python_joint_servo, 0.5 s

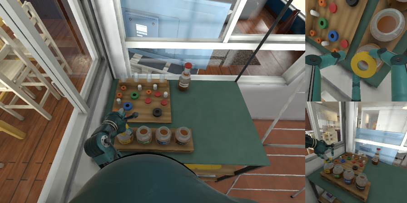R joints -35 -4 132 -47 -80 -141, 431 88 183, 40 -13 -91, -86 27 -42, 60, tips 0 -34 150, 35 20 152, -35 20 152. Torso joints 715. Base. Head -8 55. Camera 102 -10 819, 57 -8 -82, -14 -99 0
arm.servo_j([-0.612, -0.064, 2.305, -0.823, -1.402, -2.463])
arm.gripper.move(0.060)
arm.move_thumb(0.000, -0.034, 0.150)
arm.move_index(0.035, 0.020, 0.152)
arm.move_middle(-0.035, 0.020, 0.152)
torso.move(0.715)
base.move(0.000, 0.000, 0.000)
head.move(-0.140, 0.961)

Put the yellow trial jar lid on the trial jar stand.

arm.servo_j([-0.610, -0.089, 2.262, -0.831, -1.356, -2.413])
arm.gripper.move(0.045)
arm.move_index(0.024, 0.014, 0.149)
arm.move_middle(-0.024, 0.014, 0.149)
base.move(0.000, 0.000, -0.001)
head.move(-0.137, 0.961)
